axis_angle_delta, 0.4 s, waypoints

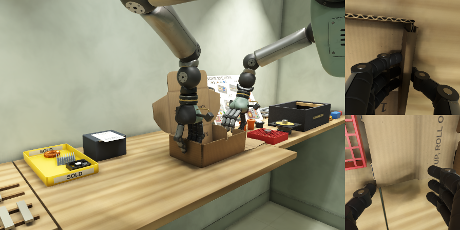R 592 -245 40, -2 35 -94, -5 94 35, 80, tips 0 -51 145, 23 46 147, 0 47 147, -23 45 147. L 507 111 54, 1 0 -100, -4 100 0, 7, tips 0 15 145, 23 -9 147, 0 -9 148, -23 -9 147. Base. Camera -106 673 321, 76 -62 -19, -63 -78 0

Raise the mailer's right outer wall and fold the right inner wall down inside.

right position: -1.5 2.6 0.8; rotation: 1.00 0.03 -0.01 18.6; gripper: 5.8; thumb: 0.0 1.3 -0.1; index: 0.0 -0.7 0.0; middle: 0.0 -0.6 0.0; ring: 0.0 -0.7 0.0
left position: 0.0 0.0 -0.5; rotation: 0.92 0.37 0.08 0.1; gripper: 0.0; thumb: 0.0 -3.1 -1.9; index: 0.0 1.7 -0.8; middle: 0.0 1.7 -0.9; ring: 0.0 1.7 -0.8
